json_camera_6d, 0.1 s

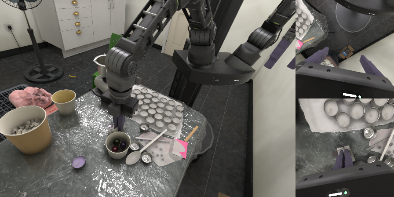R -108 104 544, -15 75 64, 92 34 -18, 4. L 487 -123 530, -15 75 64, 96 -4 28, 110. Camera 460, 15 -75 -64
{"right": {"position": [-0.108, 0.104, 0.544], "rotation": [0.354, -0.562, 0.747, 0.922, 0.342, -0.180], "gripper": 0.004}, "left": {"position": [0.487, -0.123, 0.530], "rotation": [-0.238, -0.658, 0.714, 0.959, -0.044, 0.279], "gripper": 0.110}}

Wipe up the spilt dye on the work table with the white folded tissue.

{"right": {"position": [-0.099, 0.099, 0.552], "rotation": [0.354, -0.564, 0.746, 0.923, 0.340, -0.181], "gripper": 0.000}, "left": {"position": [0.487, -0.123, 0.531], "rotation": [-0.238, -0.658, 0.715, 0.959, -0.043, 0.280], "gripper": 0.110}}
